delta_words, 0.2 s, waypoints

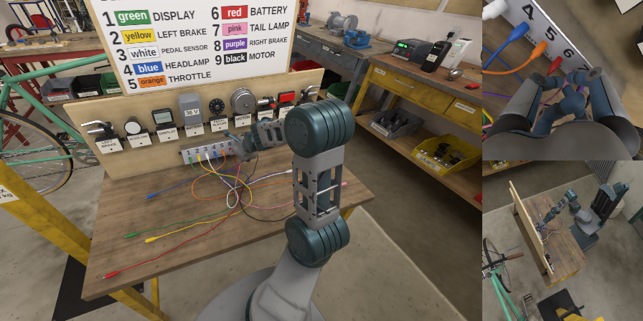R -4 595 687, -22 74 63, 94 0 33, 3, tips 0 -10 157, 22 0 157, 0 12 156, 23 0 98. Base. Head -27 43. Camera 671, 0 69 73, 100 0 0

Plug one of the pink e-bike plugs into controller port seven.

R left 3 up 1 away 11 tipaway 1 close 3t500501499i500500500m500499500r500500500 B500500500 E501500
